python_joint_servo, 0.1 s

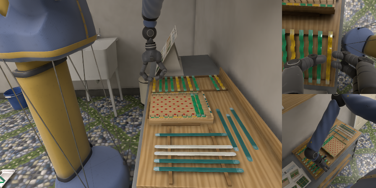R joints 92 -7 -118 111 -71 -9 13, 483 175 56, 7 -10 -99, -97 -25 -4, 13, tips 0 -19 159, 15 17 160, -15 17 160. Torso joints 824. Base. Camera 797 -789 499, -34 82 -46, 94 34 -9
arm.servo_j([1.597, -0.130, -2.051, 1.933, -1.231, -0.161, 0.220])
arm.gripper.move(0.013)
arm.move_thumb(0.000, -0.019, 0.159)
arm.move_index(0.015, 0.017, 0.160)
arm.move_middle(-0.015, 0.017, 0.160)
torso.move(0.824)
base.move(0.000, 0.000, 0.000)

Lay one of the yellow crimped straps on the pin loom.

arm.servo_j([1.567, -0.134, -2.076, 1.909, -1.216, -0.188, 0.204])
arm.gripper.move(0.014)
arm.move_middle(-0.015, 0.017, 0.161)
